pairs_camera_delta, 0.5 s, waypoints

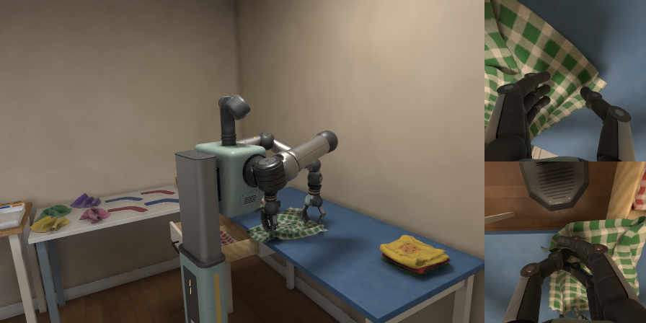R 139 327 1556, 3 97 23, -53 -18 83, 0, tips 0 -1 141, 23 -3 142, 0 14 148, -23 -4 142. L 376 312 1695, 0 97 23, 88 11 -46, 48, tips 0 34 145, 23 -32 147, 0 -32 147, -23 -32 147. Base. Camera 1559, -5 -98 -21

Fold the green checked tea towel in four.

R: position x=+0 y=+0 z=+0 thumb thumb_x=+0 thumb_y=+15 thumb_z=-9 index index_x=+0 index_y=-2 index_z=-1 middle middle_x=+0 middle_y=-19 middle_z=-7 ring ring_x=+0 ring_y=+0 ring_z=-1 | L: position x=+27 y=+2 z=-15 rotation rx=+0.7 ry=+18.6 rz=+3.2 grip=-6 thumb thumb_x=+0 thumb_y=-4 thumb_z=+0 index index_x=+0 index_y=+2 index_z=+0 middle middle_x=+0 middle_y=+2 middle_z=+0 ring ring_x=+0 ring_y=+3 ring_z=+0 | base forward=+0 left=+0 turn_left=+0.0
